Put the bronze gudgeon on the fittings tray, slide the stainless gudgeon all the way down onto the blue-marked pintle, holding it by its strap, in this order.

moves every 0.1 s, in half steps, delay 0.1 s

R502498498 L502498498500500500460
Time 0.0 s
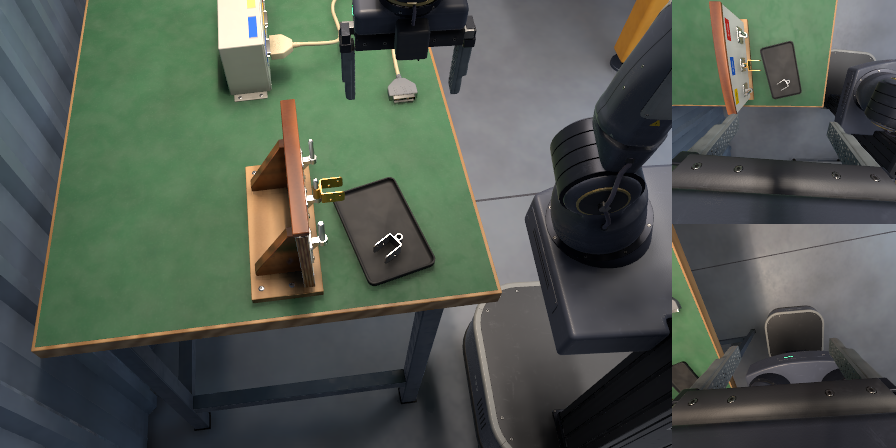C559 R621646452500600500600500503110e678587398 L517627373500600500600500503110e594584370

L500506500500494500460
L496516503500486500460
R502500500 L493530505500476502500
L489540508502468502460
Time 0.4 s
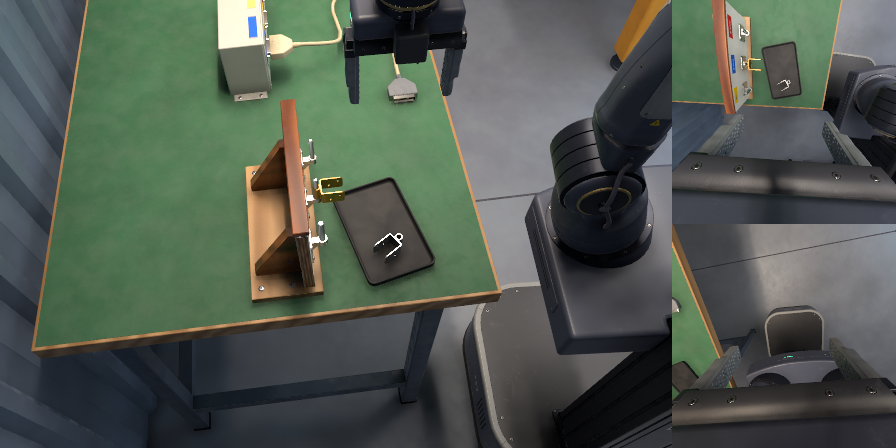C559 R621646452501600500600499503110e678587399 L516630373500600500599500512084e594583371

L489546508502462502473
L487546508500462502500
L487546508500462502500
L487544510502462502500
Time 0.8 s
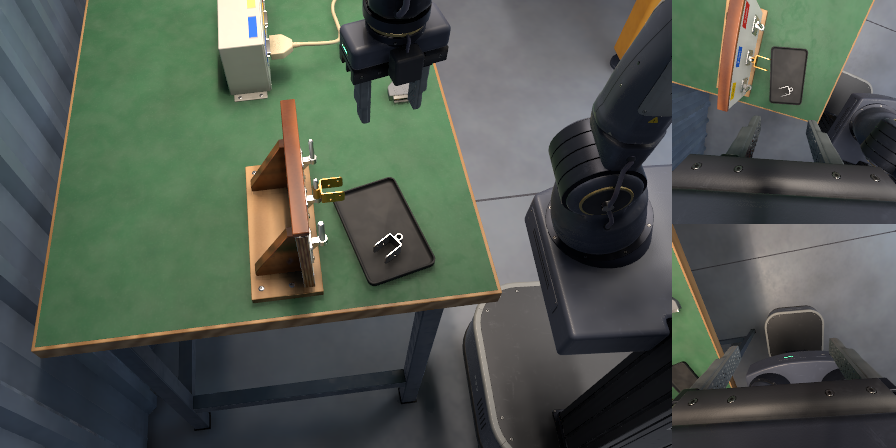C559 R621646452501600500600499503110e678587399 L513640375499600500593501538057e592583373

L487546510502462502500e488500516
L487546508500462502500
L487546508500462502500
L487546508502462502500
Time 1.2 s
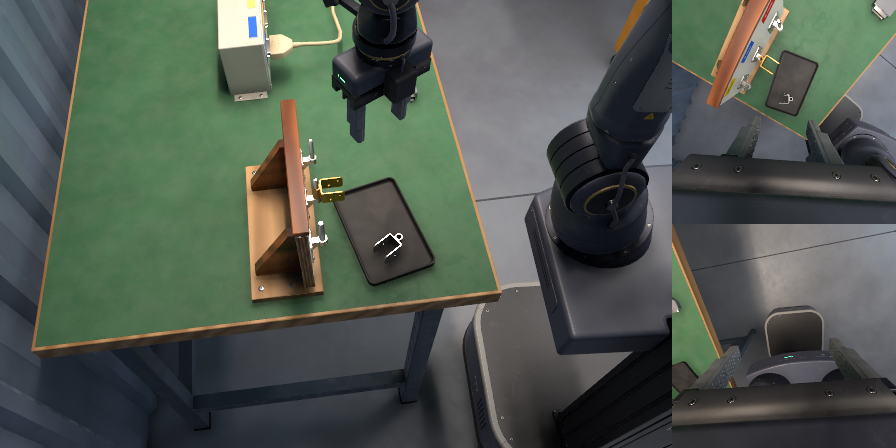C559 R621646452501600500600499503110e678587399 L510650378498600500579501562057e590583375

L489544508502462502500
L489544508502462502500
L487546508500462502500
L487546508500462502500
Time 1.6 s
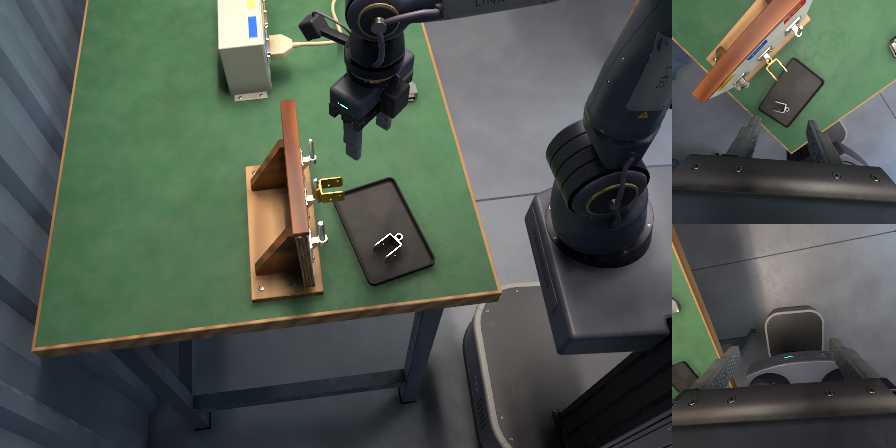C559 R621646452500600500600500503110e678587399 L508659380497600501559501581057e586583376

L487546508502462502500
L487546510502462502500
L487546508502462502500
L487546508500462502500
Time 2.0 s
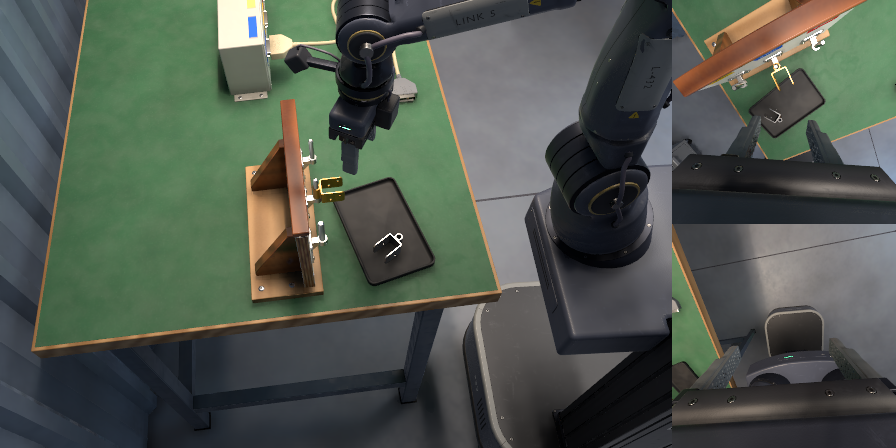C559 R621646452501600500600499503110e678587399 L504669382496600501536501593057e580584376

L487546508500462502500
L487546510502462500500
L487544508502462502500
L489544508500462502500
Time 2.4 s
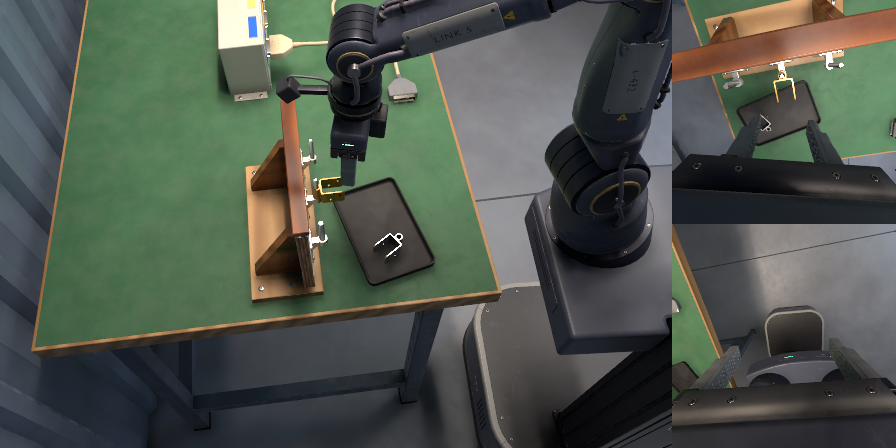C559 R621646452501600500600499503110e678587399 L501679384496600500509500600057e573585375

L491538507500468502500
L493528505500476502500
L496516503502486502500
hold
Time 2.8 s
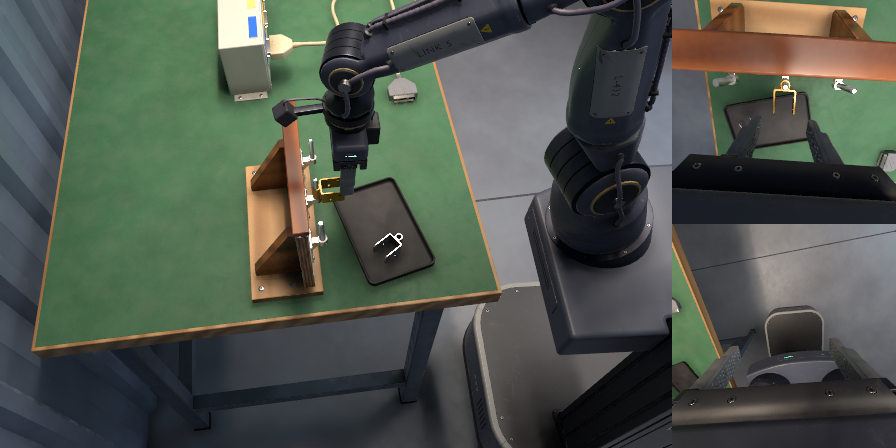C559 R621646452501600500600499503110e678587399 L499685385495600499491500600057e569586374

L502500498500498500500
hold
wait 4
L504496497
hold
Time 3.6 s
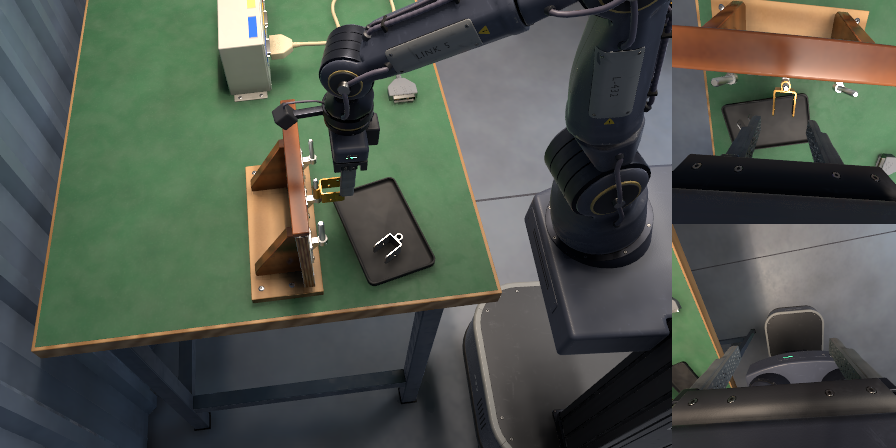C559 R621646452501600500600499503110e678587399 L499686385495600499490500599057e569586374

hold
hold
L489510496
L479522493
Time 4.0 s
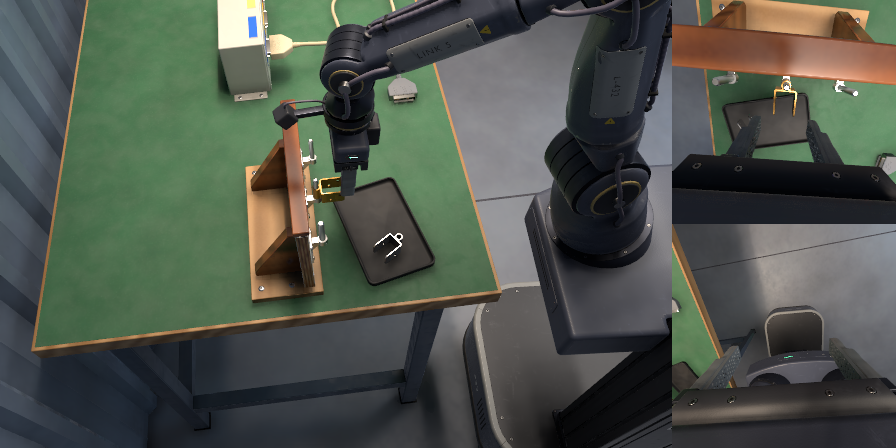C559 R621646452501600500600499503110e678587399 L499685385495600499490500599057e568586374

L477532493
L487534496
L496532499
L502528500500500500460
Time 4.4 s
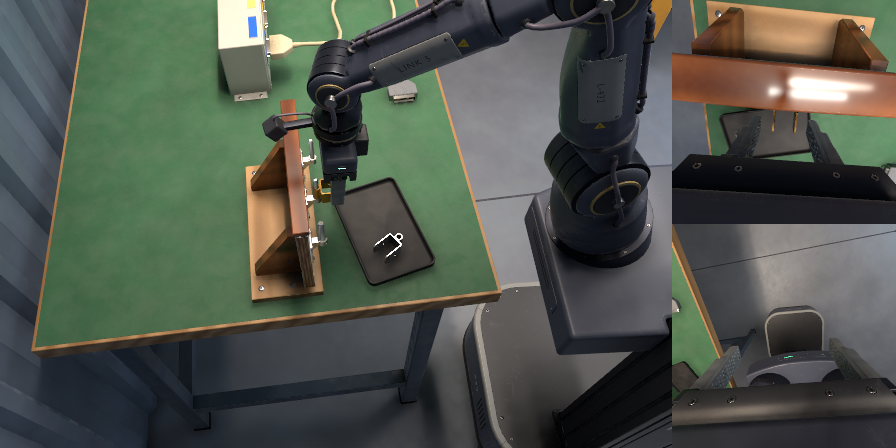C559 R621646452501600500600499503110e678587399 L495692384495600499490500599057e561588372

L502518500500500500460
L502510498500500500460
L502502498500500502460
L502498498500500502463
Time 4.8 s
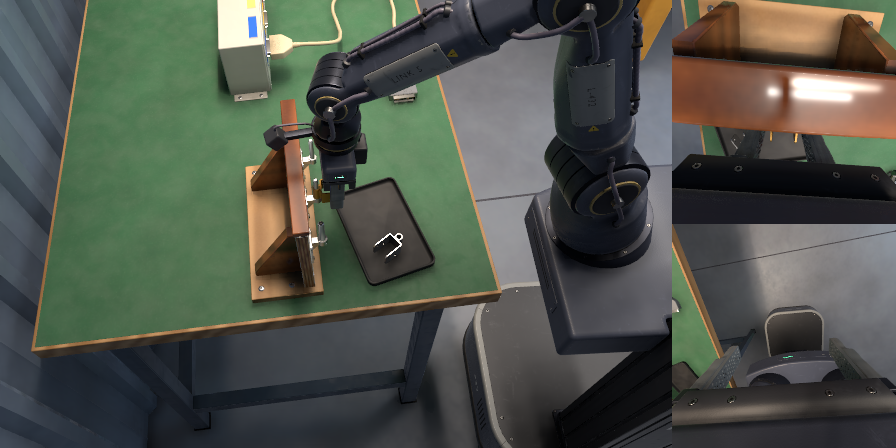C559 R621646452501600500600499503110e678587399 L495696384495600499490500600031e559589372

L502498498
hold
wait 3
L502478498
L502458498
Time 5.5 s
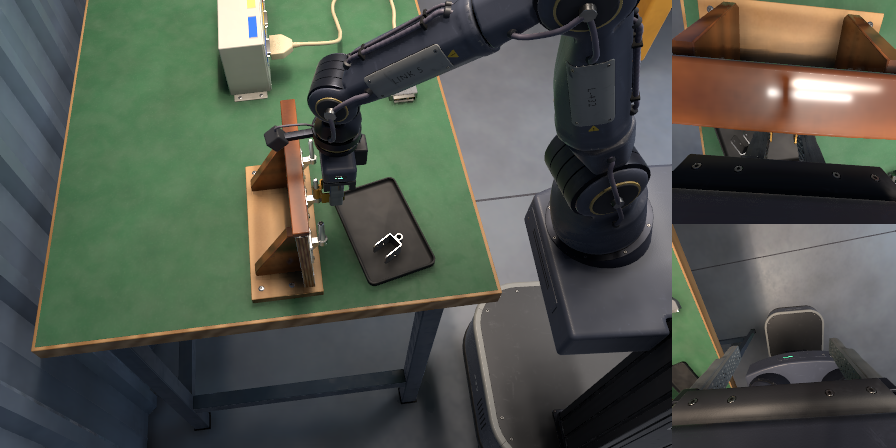C559 R621646452501600500600499503110e678587399 L495696384495600499490500600029e559588372

L502444498
L504442497
L508444499500502500500
L518452501500506500500e535490515
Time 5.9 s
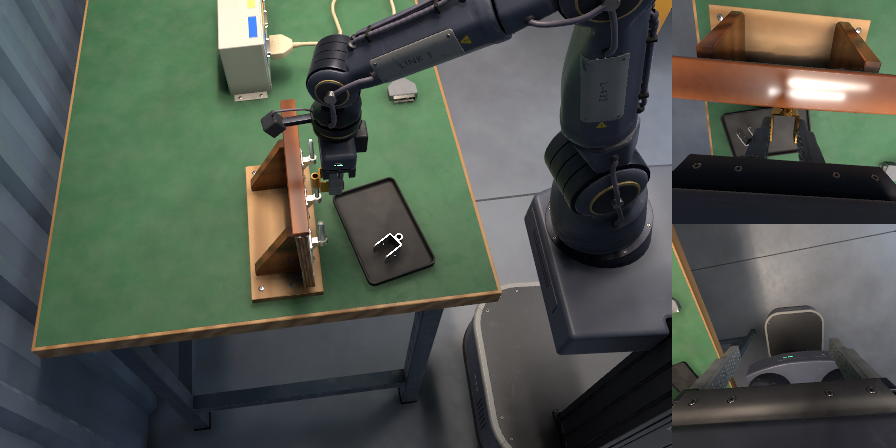C559 R621646452501600500600499503110e678587399 L495685384494600499490500600029e566586374

L535490507500516500500e531492516
L550532511500526500500
L553568514500530498500
L546584511500526498500
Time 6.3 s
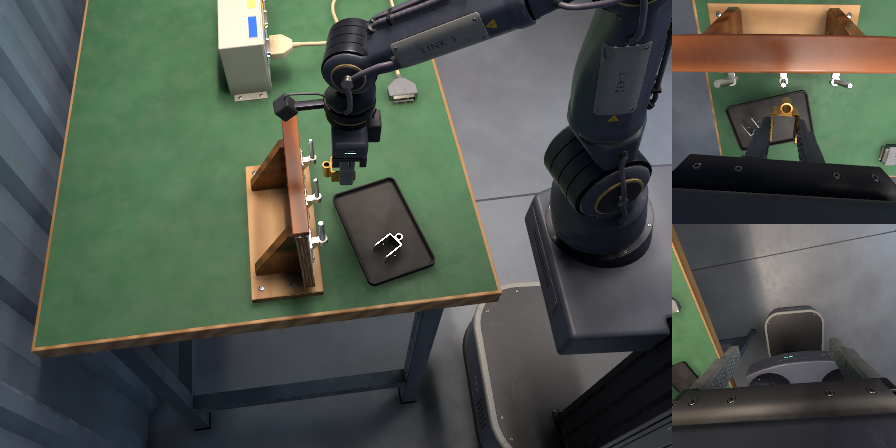C559 R621646452501600500600499503110e678587399 L501684385495600500500500600029e571585376

L538592508500522500500
L533592507502520500500
L525572506502514500500
L519548503500508500500
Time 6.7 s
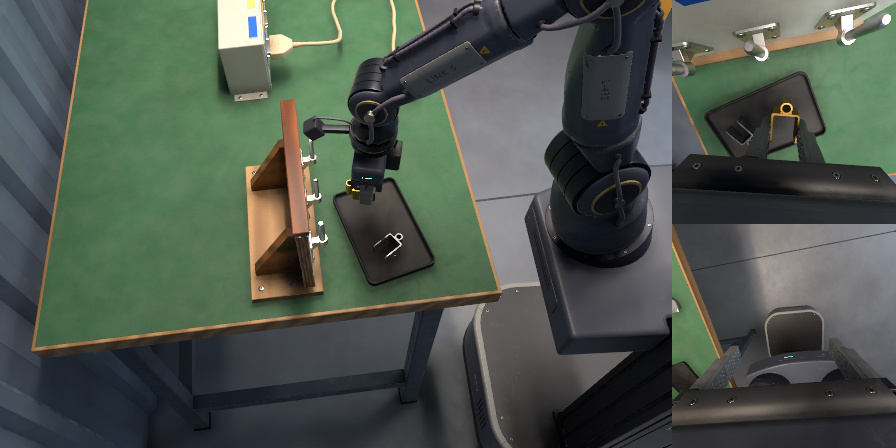C559 R621646452501600500600499503110e678587399 L510705388496600501519500598029e561588373

L510522500500504502500
hold
L502498498
hold
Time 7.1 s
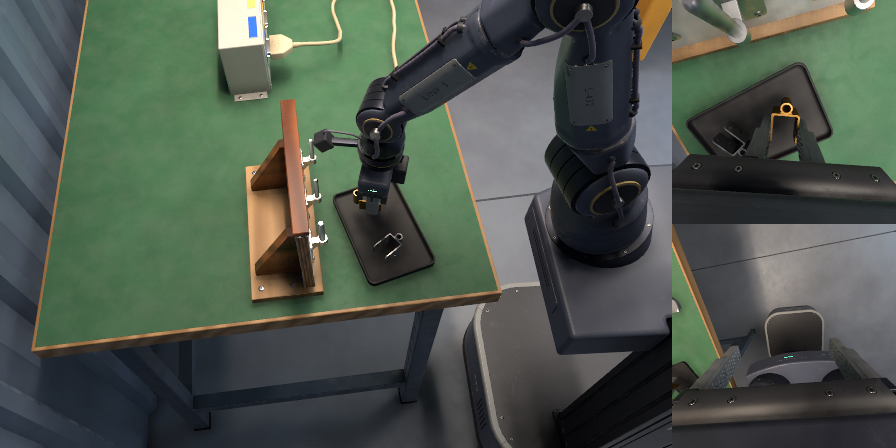C559 R621646452500600500600500503110e678587399 L512710388495600501521500598029e559588372

L502502498
L500518500
L500536500
L500538500
